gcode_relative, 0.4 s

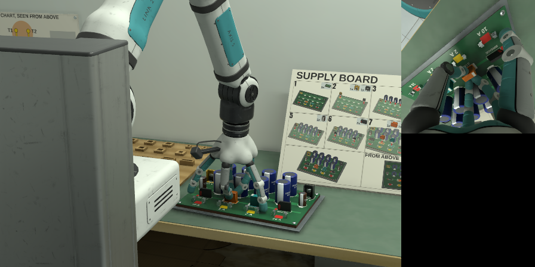R 525 -83 39, 6 8 -99, 100 -7 6, 14, tips 0 -12 144, 89 -29 145, 7 15 146, -8 14 146, -89 -29 145. Base. Camera -782 -509 607, 89 34 -30, 35 -94 -1

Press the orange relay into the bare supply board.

G91 G1 X-1.2 Y0.8 Z38.5 A0.0 B0.0 C0.0 S8.5
M100 (middle) 0.0 -1.0 -0.1
M100 (ring) 1.1 -1.6 -0.8
